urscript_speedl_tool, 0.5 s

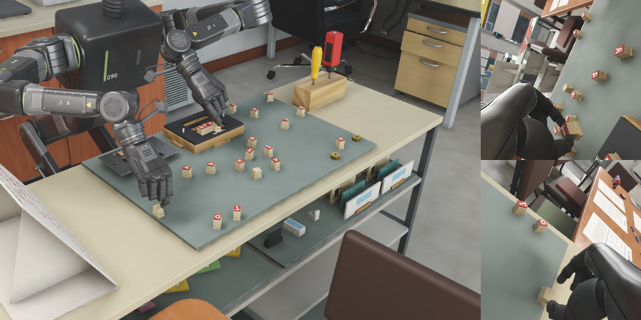R -154 734 1022, 0 100 0, 70 0 -71, 15, tips 15 26 124, 15 68 125, 7 43 74, -10 40 66, -22 39 59. L -34 687 1325, 40 91 9, -46 12 88, 5, tips 15 -33 124, 15 -61 125, 7 -45 63, -10 -42 56, -22 -42 51. Base. Camera 793, 2 52 85, 100 -4 0

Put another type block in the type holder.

speedl(in_tool([0.000, 0.000, 0.000, 0.00, 0.00, 0.00]), a=5) # right
rq_move(214) # right
set_thumb([0.000, 0.000, 0.000]) # right
set_index([0.000, 0.000, 0.000]) # right
set_middle([0.000, 0.000, 0.000]) # right
set_ring([0.000, 0.000, 0.000]) # right
set_little([0.000, 0.000, 0.000]) # right
speedl(in_tool([-0.045, 0.117, 0.034, -0.14, -0.06, -0.45]), a=5) # left
rq_move(255) # left
set_thumb([0.000, 0.000, 0.000]) # left
set_index([0.000, 0.000, 0.000]) # left
set_middle([0.000, 0.000, 0.000]) # left
set_ring([0.000, 0.000, 0.000]) # left
set_little([0.000, 0.000, 0.000]) # left
set_base([0.000, 0.000, 0.000])
